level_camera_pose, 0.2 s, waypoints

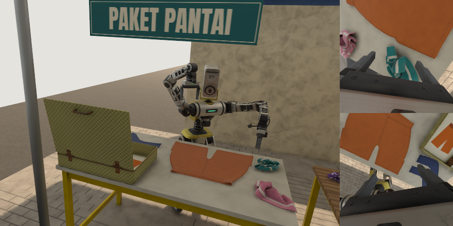R 157 356 1610, 0 100 0, -92 0 -39, 110. L 666 669 1556, -17 93 -33, 28 36 89, 110. Base. Camera 808, 2 28 96, 100 -6 0
R539589652500600500408500461110 L666667639483593467528536589110 B500500500

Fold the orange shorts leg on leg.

L668673648477596486528520594110
